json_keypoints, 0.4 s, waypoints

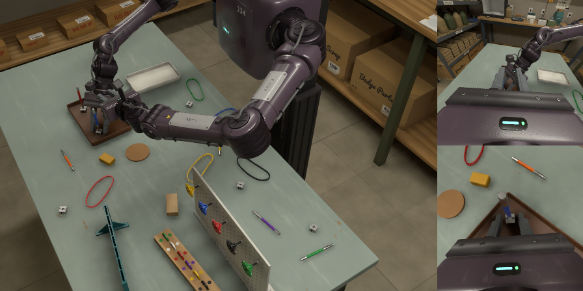R 527 -246 23, 45 46 -77, 71 -71 -1, 34. L 500 -156 226, 12 -96 -26, -99 -12 0, 23. Base. Camera 793 975 1191, -35 -58 -73, -85 53 -1
{"right": {"points": [472.8, -300.6, 115.1, 507.5, -226.4, 23.2, 546.1, -264.8, 22.9]}, "left": {"points": [485.6, -40.9, 257.8, 478.0, -158.4, 226.0, 521.1, -153.2, 226.0]}, "base": [0.0, 0.0, 0.000]}

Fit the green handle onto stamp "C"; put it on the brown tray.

{"right": {"points": [448.4, -325.3, 265.2, 483.4, -251.3, 173.3, 521.9, -289.9, 173.1]}, "left": {"points": [485.2, -40.7, 257.8, 477.6, -158.2, 226.1, 520.7, -153.0, 226.0]}}
